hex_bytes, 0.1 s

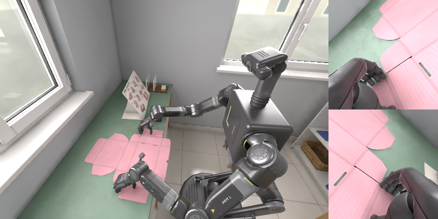R -110 852 812, 11 99 -2, -98 11 16, 57, tips 15 12 124, 21 84 125, 4 83 125, -12 83 122, -28 85 109. L -175 851 408, 10 99 -1, 98 -10 -15, 58, tips 15 -11 125, 21 -83 125, 4 -85 125, -12 -83 122, -27 -85 109. Base. Camera 1611, 2 61 79, 100 -3 0

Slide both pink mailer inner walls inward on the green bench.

80475F8128178097E668B8008008008008008008008008008008008008008008007FB8C68177F180B7E76698008008008008008007FF80E800800800800800800800800800800
